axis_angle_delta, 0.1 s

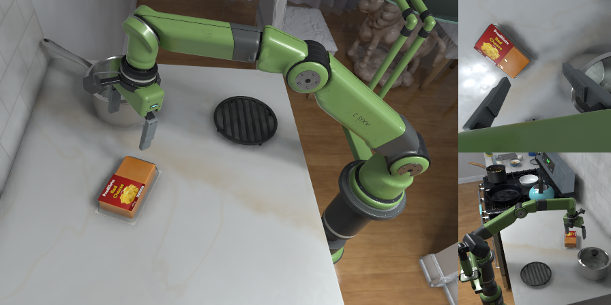R 590 -91 1044, 20 1 -98, 62 -78 12, 104. Camera 495 386 1595, -16 -59 -79, -99 8 14

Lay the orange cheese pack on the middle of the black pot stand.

position: -0.3 2.1 -1.0; rotation: -0.05 0.30 0.95 9.5
